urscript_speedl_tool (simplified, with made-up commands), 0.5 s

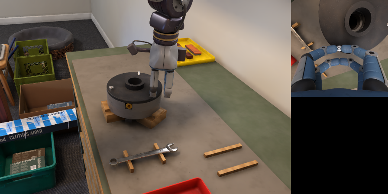R 56 376 577, -1 100 0, 7 0 100, 7, tips 18 -12 131, 18 11 131, -18 5 130, -18 -6 130. Base. Camera 483, 2 56 83, 100 -4 0

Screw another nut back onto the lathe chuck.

speedl(in_tool([0.018, -0.031, 0.001, 0.00, -0.01, 2.10]), a=5)
rq_move(255)
set_thumb([0.000, 0.004, -0.002])
set_index([0.000, -0.006, -0.003])
set_middle([0.000, -0.005, -0.003])
set_ring([0.000, 0.005, -0.001])
set_base([0.000, 0.000, 0.000])
